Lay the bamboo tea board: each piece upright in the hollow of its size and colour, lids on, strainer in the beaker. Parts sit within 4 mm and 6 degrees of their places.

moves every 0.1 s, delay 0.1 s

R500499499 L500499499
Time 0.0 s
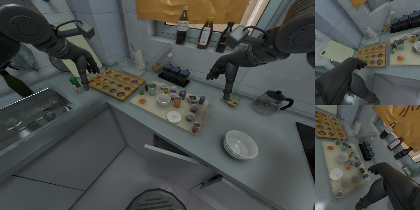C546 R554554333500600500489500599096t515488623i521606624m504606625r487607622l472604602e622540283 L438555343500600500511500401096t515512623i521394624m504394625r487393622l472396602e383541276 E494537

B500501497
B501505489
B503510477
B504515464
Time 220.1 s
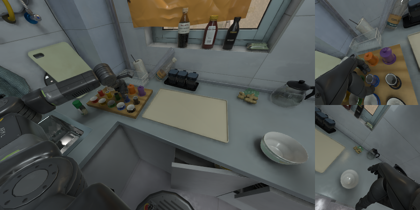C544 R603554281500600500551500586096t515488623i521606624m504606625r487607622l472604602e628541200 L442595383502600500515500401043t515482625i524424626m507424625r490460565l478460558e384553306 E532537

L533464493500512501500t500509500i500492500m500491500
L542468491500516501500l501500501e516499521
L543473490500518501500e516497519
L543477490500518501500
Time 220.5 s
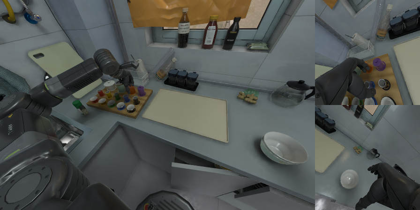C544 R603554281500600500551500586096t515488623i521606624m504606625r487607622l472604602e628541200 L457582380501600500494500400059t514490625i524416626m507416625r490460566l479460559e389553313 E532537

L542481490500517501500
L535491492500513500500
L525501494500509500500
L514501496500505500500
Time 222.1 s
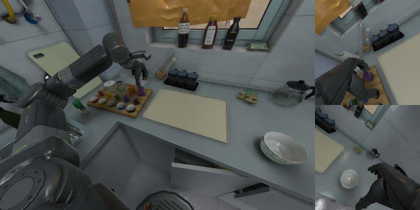C544 R603554281500600500551500586096t515488623i521606624m504606625r487607622l472604602e628541200 L473574377500600500473500404060t514491625i524416626m507415625r490460566l479460559e398552322 E532537

hold
hold
hold
hold
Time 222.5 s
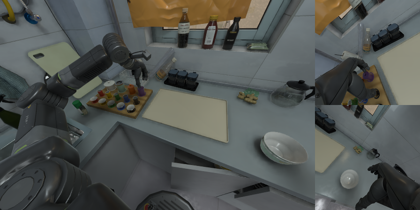C544 R603554281500600500551500586096t515488623i521606624m504606625r487607622l472604602e628541200 L473574377500600500473500404060t514491625i524416626m507415625r490460566l479460559e398552322 E532537

done
